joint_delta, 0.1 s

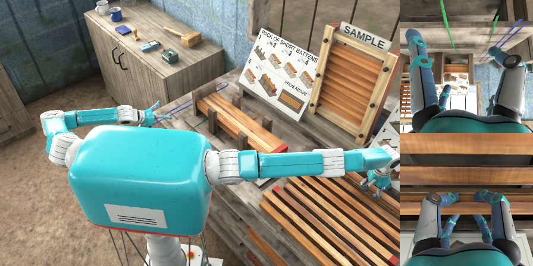R joints 30 89 -75 37 133 -60 -57, 254 -834 870, 7 -6 -100, 100 4 7, 41, tips 0 -27 122, 27 0 123, 0 27 122, -27 0 122. L joints 53 51 -67 115 35 -44 -2, 496 94 933, 56 -53 -64, 16 82 -54, 100, tips 0 57 123, 90 0 114, 0 -57 123, -90 0 114. Torso joints 481. Base. Camera -686 -356 2093, 69 16 -71, 16 -98 -6

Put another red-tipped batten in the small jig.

R497552504574493508528485t500511496i484500493m500483494r515500494 L500501500501500500500499t500500500i504500496m500500500r496500497 B500500500
